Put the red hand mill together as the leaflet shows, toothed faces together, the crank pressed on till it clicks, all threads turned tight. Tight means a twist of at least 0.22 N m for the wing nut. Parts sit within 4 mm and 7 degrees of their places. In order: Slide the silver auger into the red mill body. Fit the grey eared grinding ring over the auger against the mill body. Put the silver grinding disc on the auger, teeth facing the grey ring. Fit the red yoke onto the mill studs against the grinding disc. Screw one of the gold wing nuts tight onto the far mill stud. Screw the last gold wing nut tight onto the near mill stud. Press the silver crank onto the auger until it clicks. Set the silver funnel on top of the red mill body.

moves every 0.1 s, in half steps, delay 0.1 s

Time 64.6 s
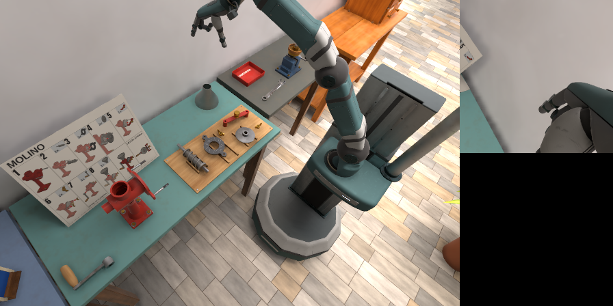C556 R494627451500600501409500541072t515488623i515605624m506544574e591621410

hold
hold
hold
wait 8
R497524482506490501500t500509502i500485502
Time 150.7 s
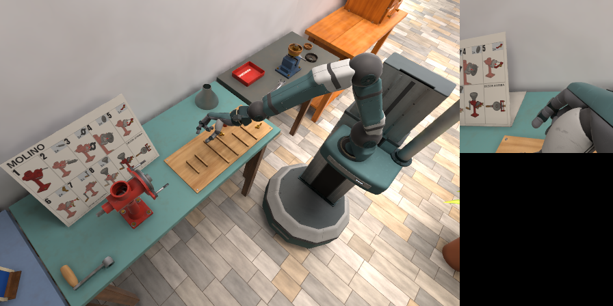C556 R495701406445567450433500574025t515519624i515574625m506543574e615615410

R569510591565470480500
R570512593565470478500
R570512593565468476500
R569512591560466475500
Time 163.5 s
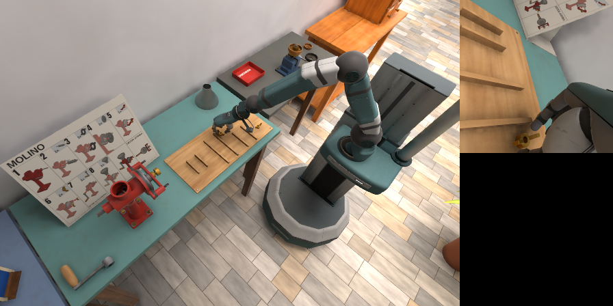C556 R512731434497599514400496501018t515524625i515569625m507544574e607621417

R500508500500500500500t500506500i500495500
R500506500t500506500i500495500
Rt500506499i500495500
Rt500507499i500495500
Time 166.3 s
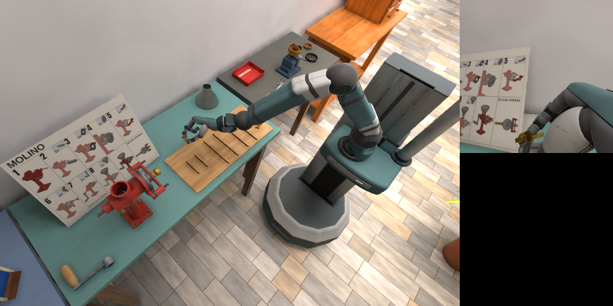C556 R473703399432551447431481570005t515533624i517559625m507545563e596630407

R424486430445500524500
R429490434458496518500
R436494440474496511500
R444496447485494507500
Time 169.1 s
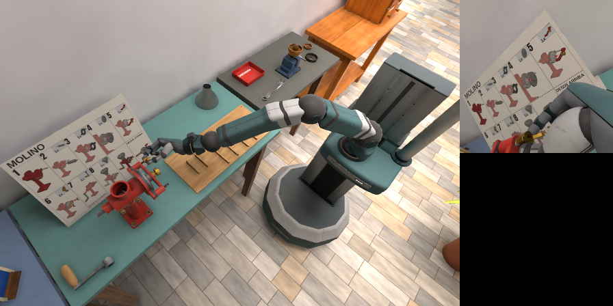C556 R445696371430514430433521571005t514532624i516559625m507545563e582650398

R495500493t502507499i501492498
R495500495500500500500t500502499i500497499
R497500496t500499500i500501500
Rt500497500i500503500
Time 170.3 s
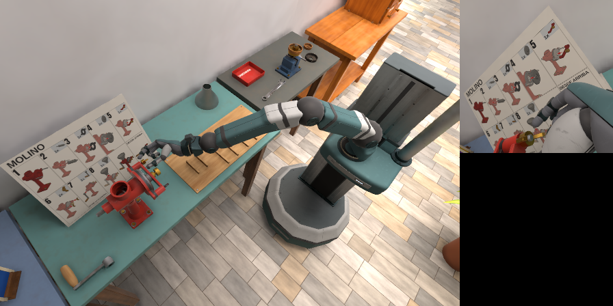C556 R444696369430513430433521571028t515518624i515577626m506544571e581651397

R500494500479506487500
R502492500475508484500
R502494500473508485500
R502494500473508485500
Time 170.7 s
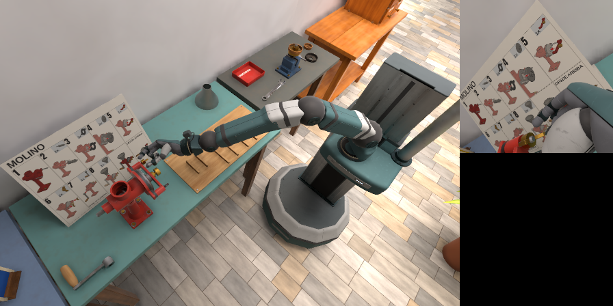C556 R444695369428509431438538569028t515517624i515577625m506543574e582650397

R502494500473510485500
R502492500473510485500
R502494500474510482500
R502494500474510482500
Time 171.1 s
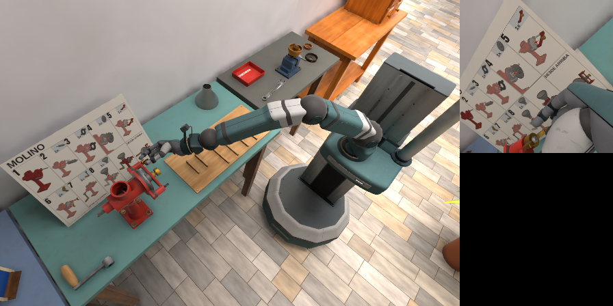C556 R444694370425504434447555564028t515517624i515577625m506543574e582649396

R504492499475512484500
R504494499475512486500
R502494500479510487500
R500496500488506492500
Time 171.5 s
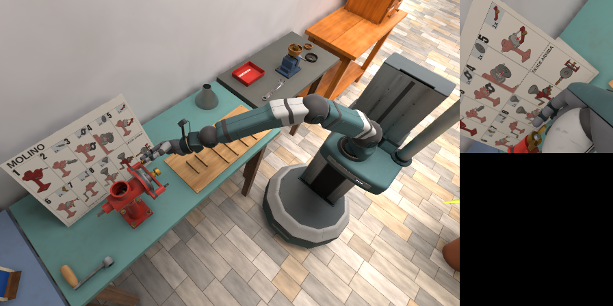C556 R445692370419501441461574555028t515517624i515577625m506543574e583647396

hold
hold
R505510495
R512518488500498500500
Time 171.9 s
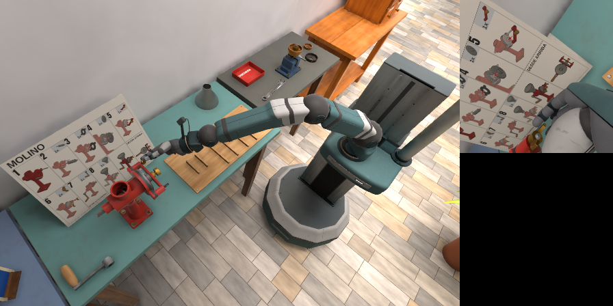C556 R445692370418501442463576553028t515517624i515577625m506543574e583647396

R519518480
R524512475500496498500
R524496475500496498500
R522478478500496500500
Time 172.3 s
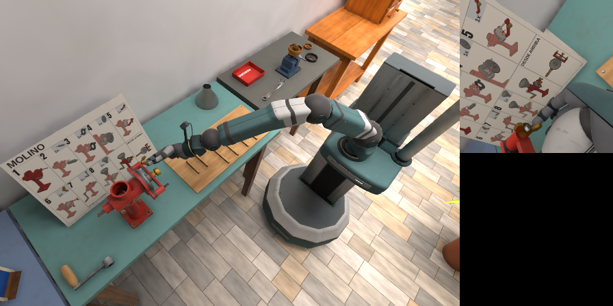C556 R448695366419502441463576553028t515517624i515577626m506543574e585645395

R514466485
R503462493i500496499
R491464506
R482470515500502500500i501494499
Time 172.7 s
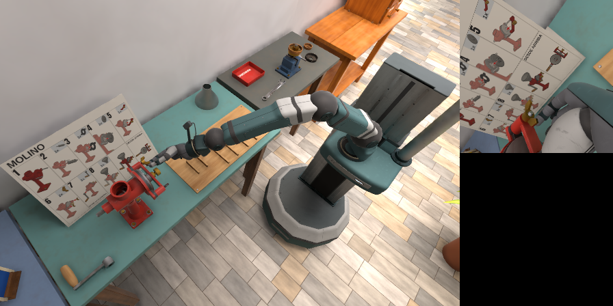C556 R451690363420502439462577552029t515517624i514580625m506543574e587641394

R476484525500504500500i501495500
R472498527500504502500
R476518525500504502500
R481530518i501501501
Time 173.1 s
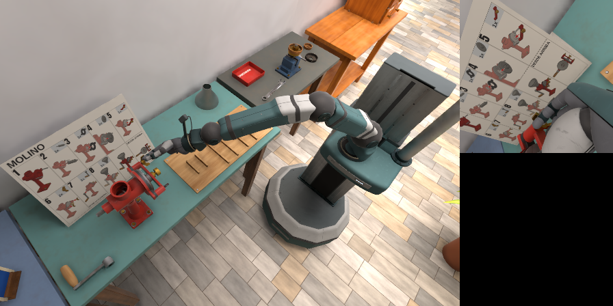C556 R447686367419502441463577553026t515517624i515573625m506543574e586644395

R491540508i501503501
R504542497i500505501
R516536485500498500500i500506500
R522522478500496500500i499506500
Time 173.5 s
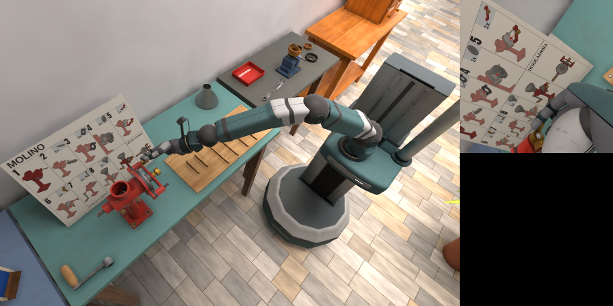C556 R445693369419501442463576553026t515517624i516573626m506543574e584647395

R526506475500496498500
R526490475500496498500
R519474480i499499500
R510464488500498500500
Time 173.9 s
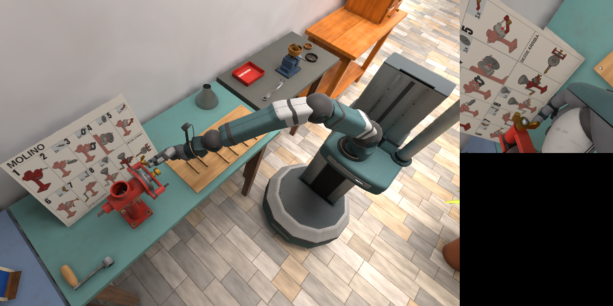C556 R450694364420501440462576552030t515517624i516580626m506543574e587643394

R498462498500500500500i499496500
R487464508i500494500
R479476520500504502500i501493500
R470484528i502493500
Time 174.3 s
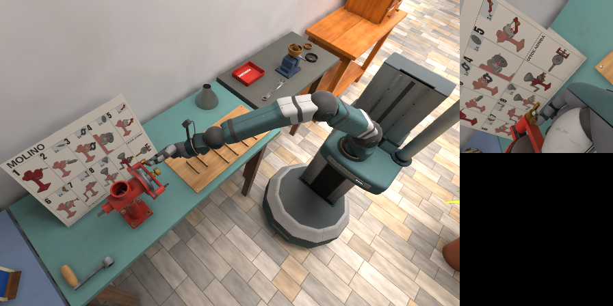C556 R450688363420503440463577552030t515517624i513580625m506543574e587642394

R470510526500504502500
R476520523i502499500
R486534515500502500500
R495540505i501504500
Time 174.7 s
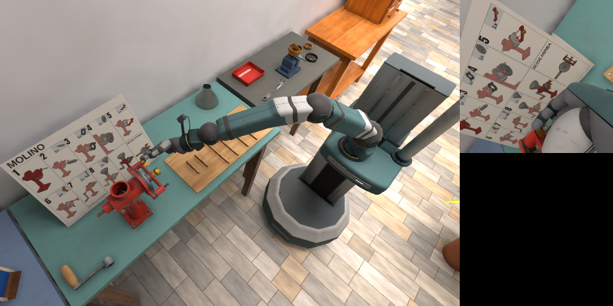C556 R445688368419501442463576553025t515517624i515571625m506543574e584646395

R506538491500498500500i500505500
R517532483i499506500
R526516475500496500500i499506500
R528500473500496500500
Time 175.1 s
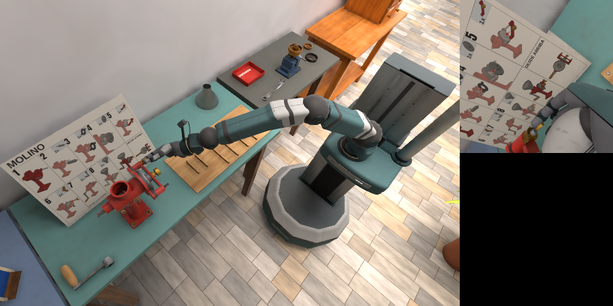C556 R446695367419501441463576553027t515517624i516576625m506543574e584646395

R522484476500496498500i498501500
R515472483
R505464495i499496500
R494462503i500494500
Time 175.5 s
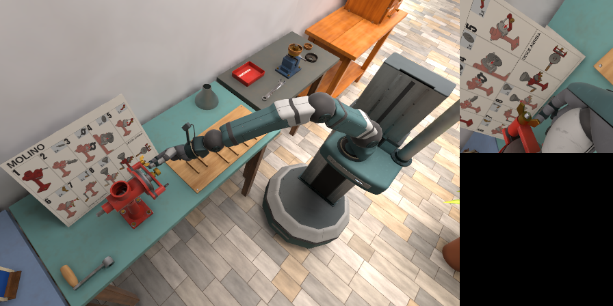C556 R450692363420502439462577552030t515517624i514582625m506543574e587643394

R484468513500502502500i501493500
R476478523500504502500i502493500
R468494528500504502500i502495500
R472514525
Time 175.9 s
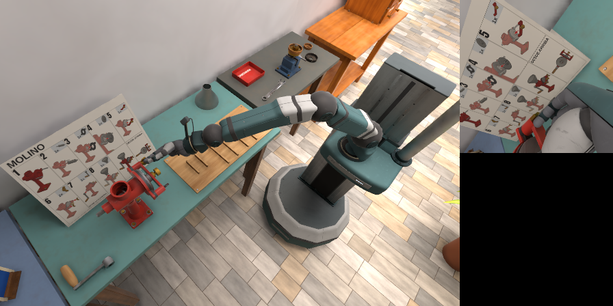C556 R448686365420502440463577552028t515517624i514576625m506543574e586643395

R481526520500502502500
R490538510i501502501
R502542498i500504501
R512538488500498500500i500505501
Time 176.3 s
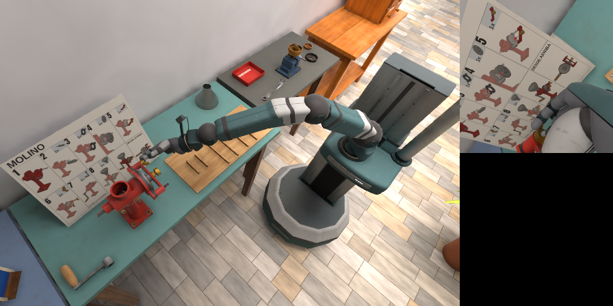C556 R444690369419501442463576553025t515517624i516571625m506543574e583647396

R521524480i499505500
R526510475500496498500
R526492473500496500500i499502499
R520480478500496500500
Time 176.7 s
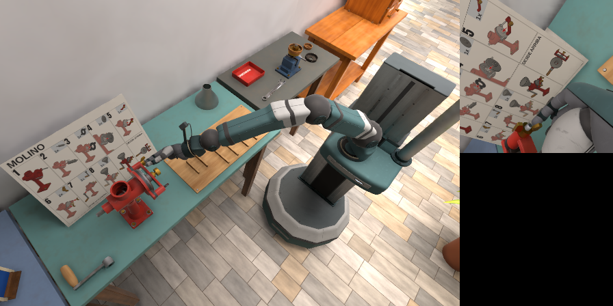C556 R447695366420501441462576552028t515517624i516578626m506543574e584646394

R512468488i499498500
R502462498i499496500
R489464508500502500500i500494500
R481472518i501493500
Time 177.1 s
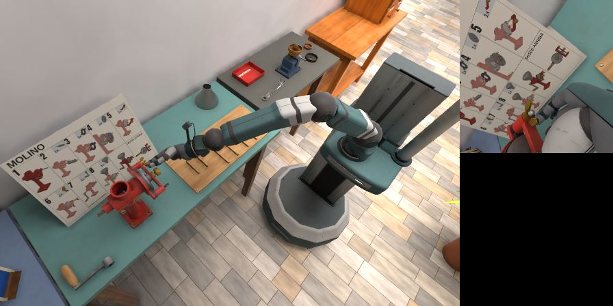C556 R450690363421501439462576552030t515517624i514582625m506543574e587642394

R472482525500504502500i502493500
R470504528i502496500
R476518523500504502500
R483532517
